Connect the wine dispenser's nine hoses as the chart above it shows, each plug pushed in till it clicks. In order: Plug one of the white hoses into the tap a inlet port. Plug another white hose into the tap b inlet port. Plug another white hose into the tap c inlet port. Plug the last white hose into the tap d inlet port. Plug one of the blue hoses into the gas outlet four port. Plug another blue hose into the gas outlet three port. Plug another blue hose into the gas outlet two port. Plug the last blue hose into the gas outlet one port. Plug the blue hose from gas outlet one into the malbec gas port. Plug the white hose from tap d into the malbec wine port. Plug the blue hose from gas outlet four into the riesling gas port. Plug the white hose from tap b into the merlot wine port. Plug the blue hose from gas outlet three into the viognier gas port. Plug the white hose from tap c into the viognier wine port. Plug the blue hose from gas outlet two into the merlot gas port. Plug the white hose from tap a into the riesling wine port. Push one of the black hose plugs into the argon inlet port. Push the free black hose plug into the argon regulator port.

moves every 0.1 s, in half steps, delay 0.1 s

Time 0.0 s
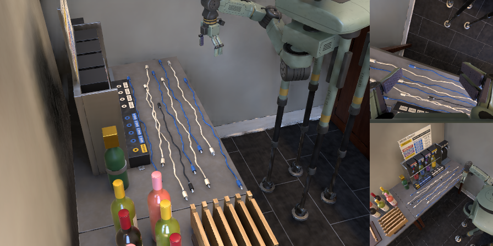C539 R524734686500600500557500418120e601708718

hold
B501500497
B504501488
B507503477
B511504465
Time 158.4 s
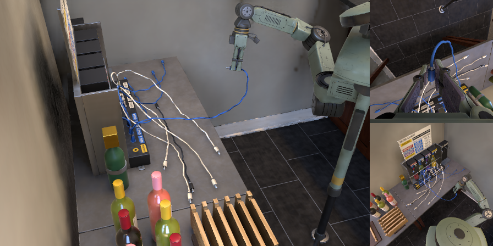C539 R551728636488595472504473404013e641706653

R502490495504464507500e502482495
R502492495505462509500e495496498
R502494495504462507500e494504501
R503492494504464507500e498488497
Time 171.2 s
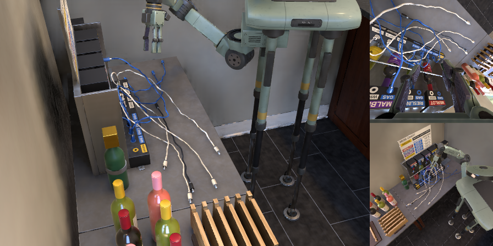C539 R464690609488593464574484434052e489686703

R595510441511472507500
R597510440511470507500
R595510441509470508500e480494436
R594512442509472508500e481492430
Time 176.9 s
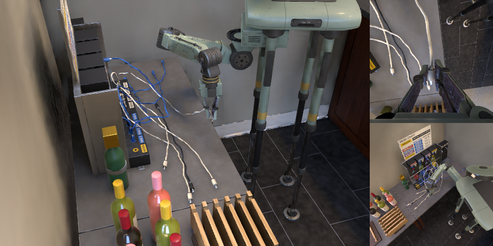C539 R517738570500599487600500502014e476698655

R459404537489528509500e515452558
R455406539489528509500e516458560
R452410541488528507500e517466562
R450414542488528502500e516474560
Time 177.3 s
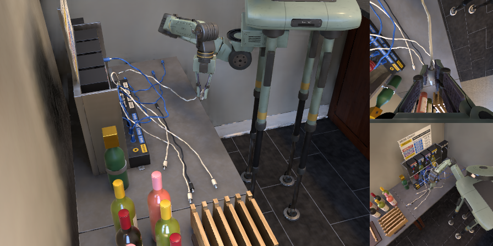C539 R508717578490597479598505481014e479689668

R446416547488528500500
R445422552489528497500
R439430558490528494500
R434438563491526492500
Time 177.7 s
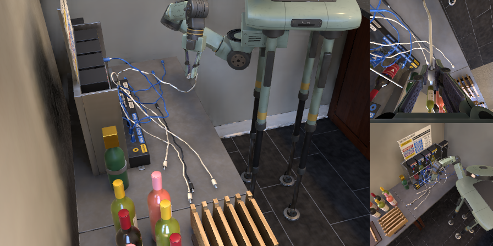C539 R496700589488595472592500461014e481687681

R429450566490526490500
R427460569490528490500e511512568
R427474574491528492500
R424482577489528493500
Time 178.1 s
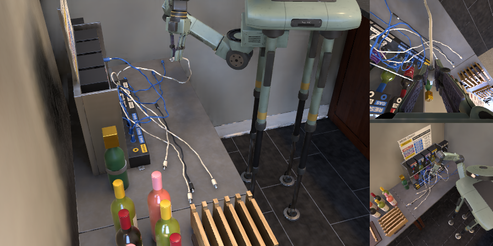C539 R481691604489594467582490443014e483690695

R422494577489526493500
R422502577491526492500e515530563
R423506578490528490500e533512571
R423508578490528490500e536510567
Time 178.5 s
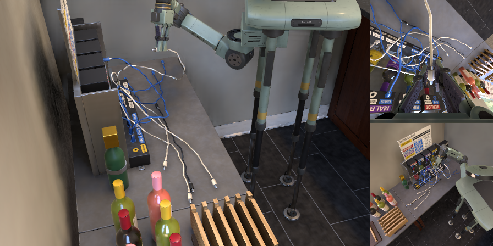C539 R466691619488592462570481431014e485695705

R420510573491528489500e521516545
R418514563494526485500e507518524
R417518547496526477500
R423520530499524473500
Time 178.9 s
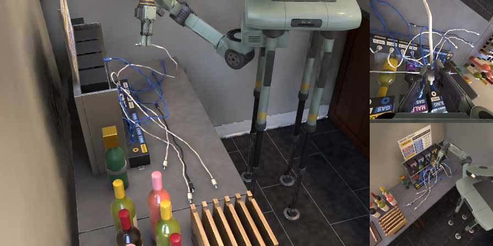C539 R447694635492591458550467420014e489699715

R423526509501522469500
R423528491502522471500
R414526478503518477500
R413522473504514486500e468484419
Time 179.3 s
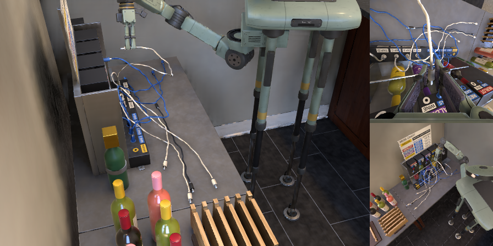C539 R429699635505591459529459413014e483699704

R426514475502508495500e478482429
R445504481
R472498488501500502500
hold
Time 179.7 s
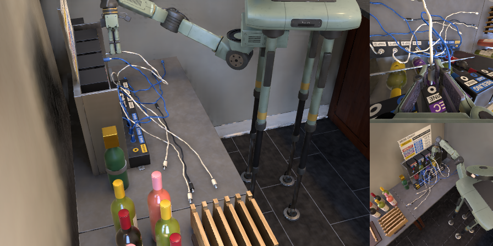C539 R418701632507591459525459412014e479697693

hold
hold
hold
hold
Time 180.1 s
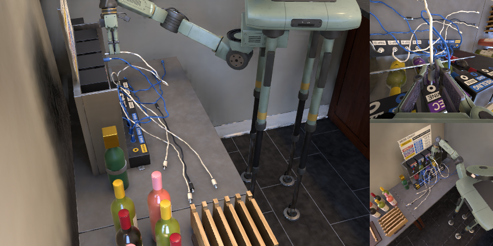C539 R417701631506591460525460412014e479696691

R499500498
hold
R499500498
hold
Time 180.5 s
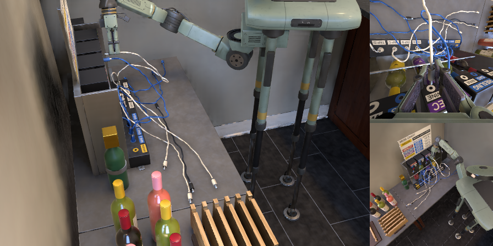C539 R417701631506591460525460412014e479696691

hold
hold
hold
hold
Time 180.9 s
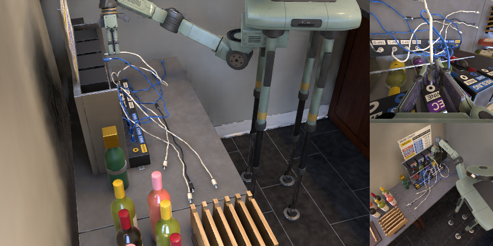C539 R417701631506591460525460412014e479696691

R492500498
R484500495
R478500494
R478500494
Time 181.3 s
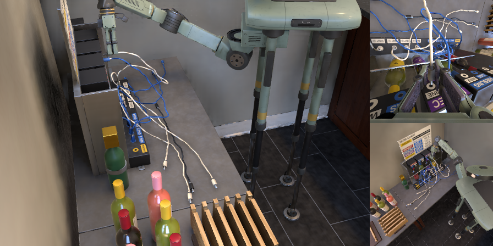C539 R414701630507591460525459412014e478695687

R475498493
R472500491499502503500
R469500490498504508500
R465500490497506511500
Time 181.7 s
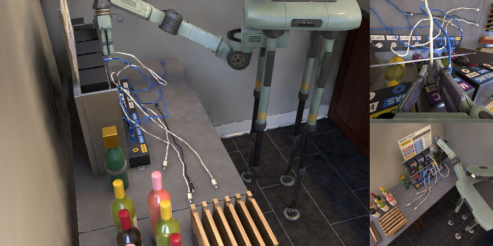C539 R410701629507591460525460412014e478694680

R470500492
R473502492
R489502497496504505500
R503502501498502501500
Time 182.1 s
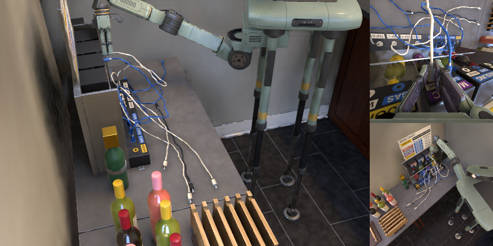C539 R410701629506591460525460412014e478694679

R504500500
R504500500
R503500501499500498500
hold
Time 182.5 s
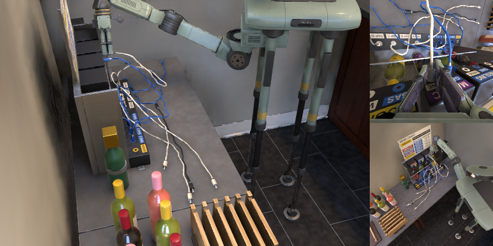C539 R410701629506591459525459412014e478694681

hold
R500500500500500500500
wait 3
R501500502500500500513
hold
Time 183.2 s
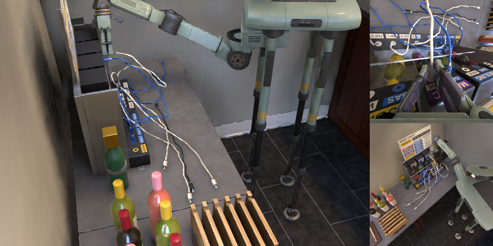C539 R410701629506591459525459412015e478694681

hold
hold
R502498499
R504482507
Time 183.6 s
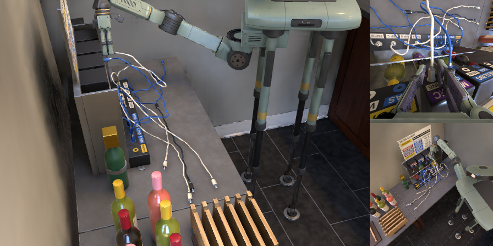C539 R411701629506591459525459412027e478694681

R510462517502500499500e514468488
R536452523500504500500e521470534
R567452524502510503505
R580464528500516509500
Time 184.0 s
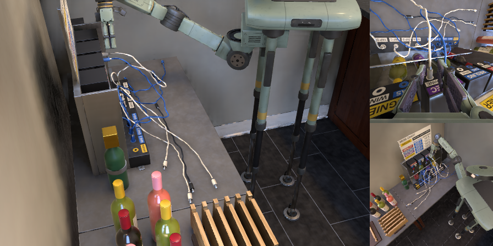C539 R416693633505591460523460411027e480690683

R586476525497522515500
R583488536495526519509
R575492559494528522500e569514626
R564498581495528516516e577514615
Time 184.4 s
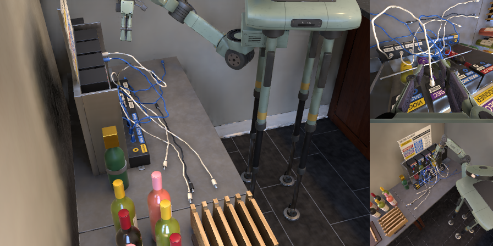C539 R435689642483590459511461409041e493692716

R553502594496528505500e571516593
R543506600496530498507e566518575
R534510605499530494500e564516565
R531510607500530491500e564514556
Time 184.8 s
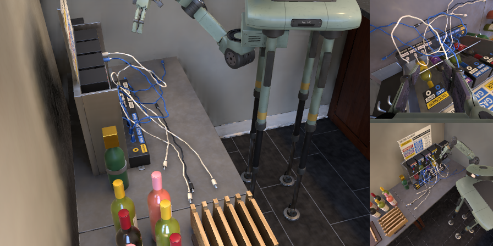C539 R444689659473588462495459409052e505695730

R532510608500530491500e563514550
R532510608500530491500e565516546
R532510608501532493500e569510541
R531512607501532493500e585492537
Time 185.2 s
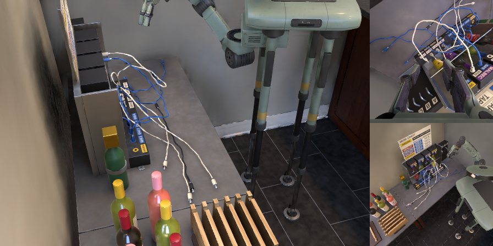C539 R451692685470590468469459414052e523699743

R530512605501530493500e586490530
R529516603501530493500e571502524
R528522606501530493500e561514523
R526532603501530493500e571506520
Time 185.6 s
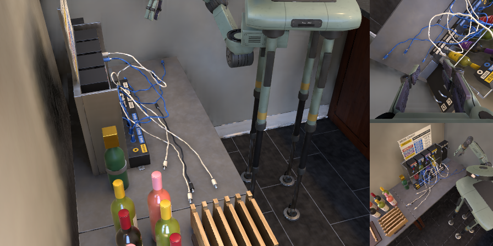C539 R457695705468591474451461422052e536698748

R525542601501532493500e577498514
R520552592501530493500e564508512
R514566586501530490500e549524514
R509580573502530487500e532528512
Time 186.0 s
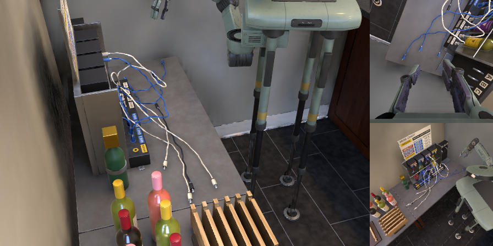C539 R462706728469593482431465437052e553702753

R504590560503532485500e519526510
R499598547505532481500e510518506
R496598537508528477500e495510503
R495596528509528476500e485508502
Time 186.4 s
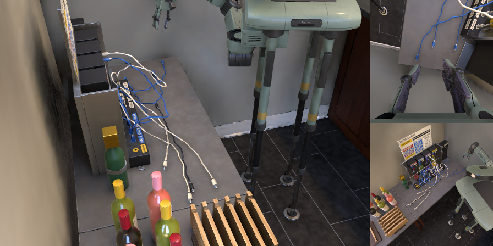C539 R462724738477597490416475452052e556706754

R496598525509528476500e480510502
R496600521509528479500e480512502
R496604518510530481500e479518503
R498606513510528485500e481522504
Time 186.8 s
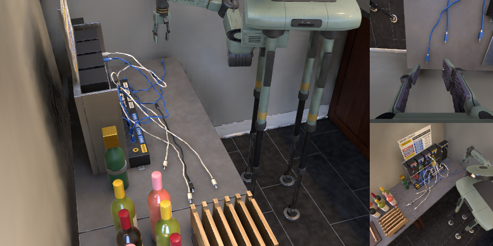C539 R461749744494600500404495473052e551710755

R499602507507520492500e490530506
R500590504504514495500e497532506
R501566502
R500542500
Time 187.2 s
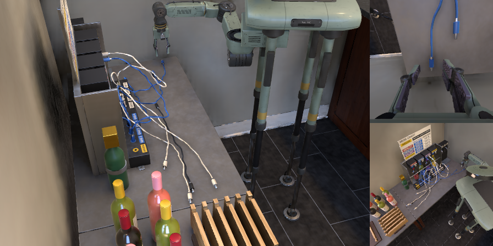C539 R461768745500600504401500483052e550716756

hold
hold
hold
hold
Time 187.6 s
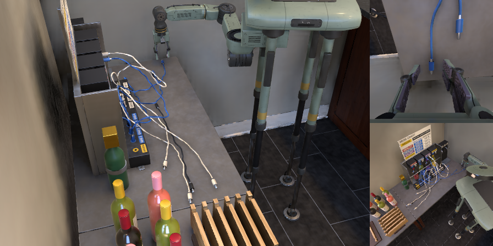C539 R461770745499600504401500483052e550717756

R500500500
hold
R501500502
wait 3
R497512499500500500469
R497522499
R499528498
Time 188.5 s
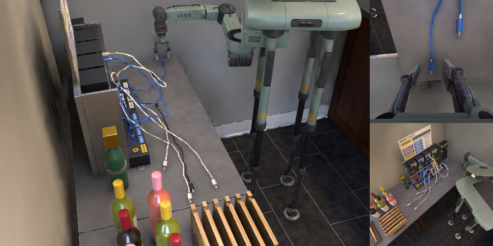C539 R460772745499600504401500483047e550719756

R500528500
R500530500
R500530500
R500526500e503504501
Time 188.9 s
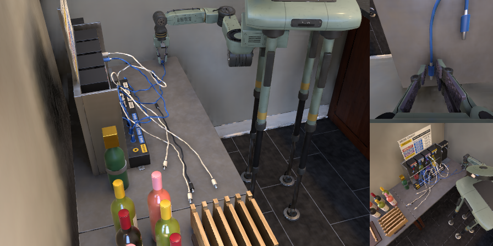C539 R460778745499600504401500483021e550721757

R500522500e503504501
R500512500
hold
hold
